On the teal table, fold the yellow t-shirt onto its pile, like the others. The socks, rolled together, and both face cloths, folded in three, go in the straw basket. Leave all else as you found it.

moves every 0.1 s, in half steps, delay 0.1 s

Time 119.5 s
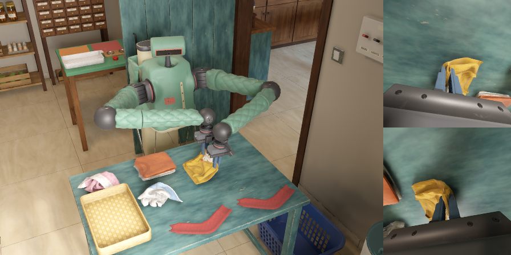C533 R517801665495599490590509542009e397731648 L530801637489599501410491457009e611745739

R480454493501500498500e470494505 L478454495501500496500
R476456494503500497500e470498505 L478454493501500496500
R474454494 L476454494503500495500
R474454494501500496500 L474456494
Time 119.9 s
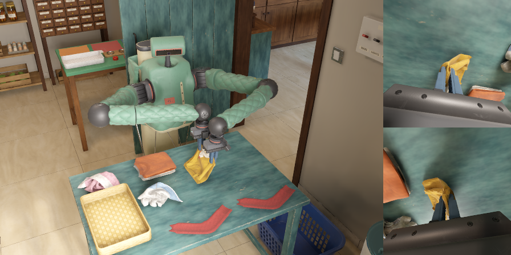C533 R512792663498600491590506542009e390728649 L526792635491600503410493457009e606739736

R474458494 L474458494501500498500
R472462495501500498500 L472462495501500498500
R472464495 L469464493
R469466493501500498500 L469466493501500498500
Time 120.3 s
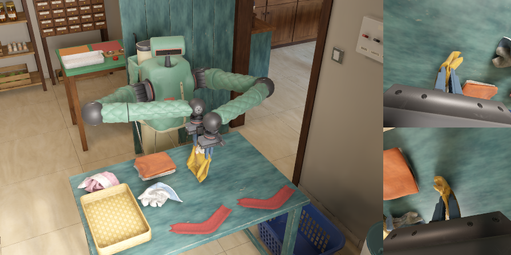C533 R506784661500600492590503542009e382727652 L519784633493600504410496457009e600735732

R468468495 L470468495e464488478
R465470498501500498500e466502511 L467468498500500498500e462486478
R465470500e466502511 L465468498500500498500e464490478
R463470501e464504511 L461470501e461492477
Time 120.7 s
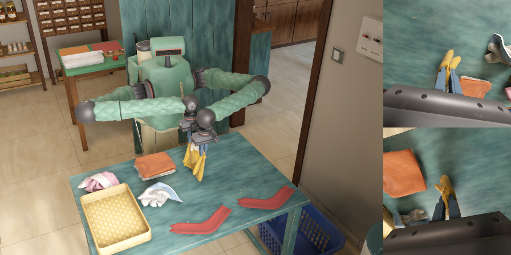C533 R499778660502600493591502542009e374726654 L512778632494600505410497457008e594731729

R459472502502500500500e462506511 L459472502501500498500
R455474503501500498500 L458474504
R454472505 L456472505
R454474507 L454476505500500498500
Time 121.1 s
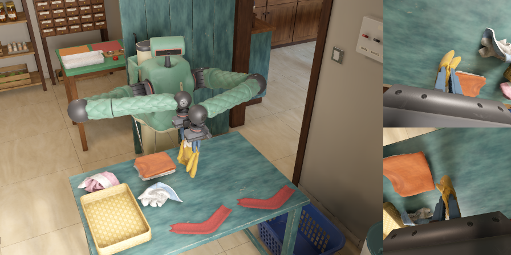C533 R490773659503600493591500543009e365726657 L504773632496600506410499457008e588727726

R456478507 L454476505
R454482505502500500500 L454480507
R454484507 L454484507e460498479
R454484505 L454486505502500500500e458498479
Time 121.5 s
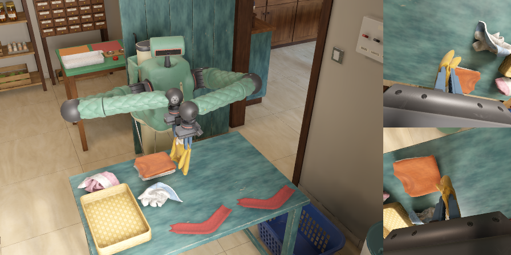C533 R480769660503600494590499543009e355728661 L494769632497600506410499457008e581725723

R454488507 L452488506e455500478
R454490507 L456490505e460504479
R454494507 L454494507e460504481
R454492507 L455492509
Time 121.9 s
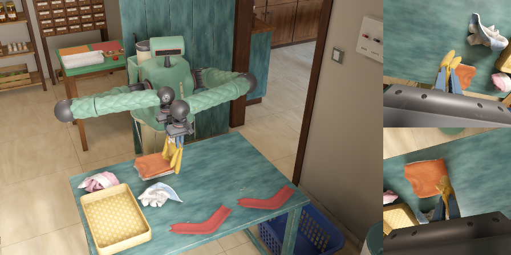C533 R470767661503600494590499543009e346731665 L484767633497600506410500457008e574723721

R453494510 L453494510
R451494512e456520523 L453494510
R453494510e457516525 L453494510
R453494510 L451494510
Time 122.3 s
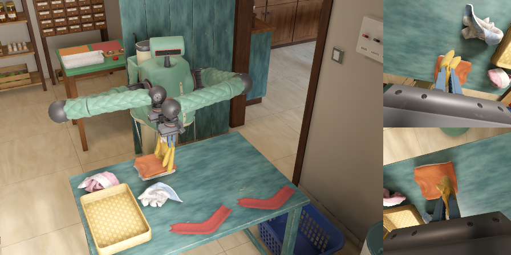C533 R460767662503600494590499543009e337734670 L474767634497600506410500457008e568722718

R453496510 L453494510
R452496508 L452496508
R454494505 L454496505e453504483
R453494503 L453496503e451502483
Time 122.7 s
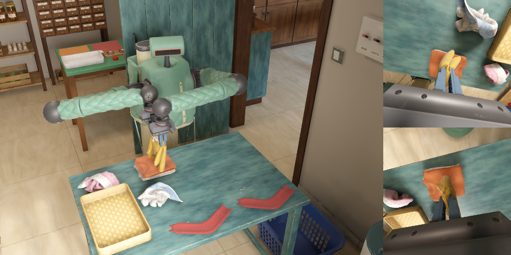C533 R450766663503600494590499543009e328738676 L463766635497600506410500457008e561721716

R455496503 L455496501
R454496499 L454496499
R458498498 L458498498
R460498495 L460498497
